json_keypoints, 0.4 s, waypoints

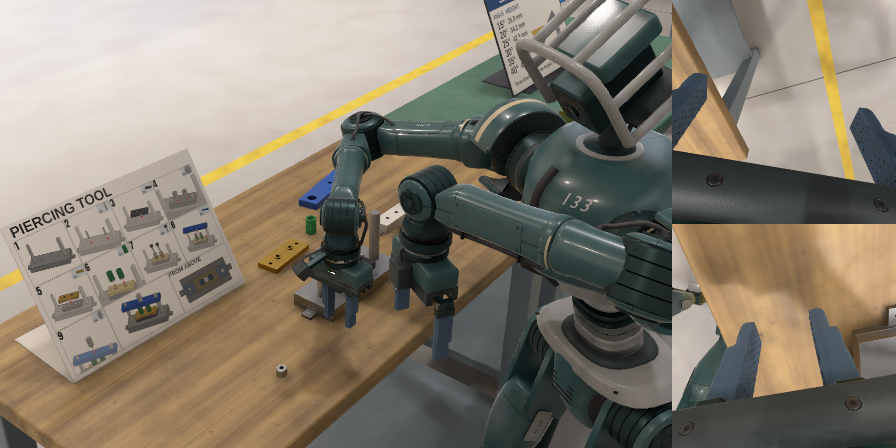R 389 -215 85, 0 -1 -100, 50 -86 1, 38. L 400 116 299, 0 0 -100, 0 100 0, 110. Base. Camera 874 1005 1052, -31 -80 -51, -93 36 0
{"right": {"points": [388.7, -214.5, 204.9, 374.5, -190.2, 84.7, 403.8, -240.5, 85.2]}, "left": {"points": [400.3, 116.4, 419.2, 400.3, 181.4, 299.2, 400.6, 51.4, 299.2]}, "base": [0.0, 0.0, 0.000]}

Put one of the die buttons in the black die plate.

{"right": {"points": [484.4, -194.1, 199.4, 470.1, -169.7, 79.2, 499.4, -220.1, 79.6]}, "left": {"points": [400.3, 116.4, 419.4, 400.2, 181.3, 299.3, 400.5, 51.3, 299.4]}}
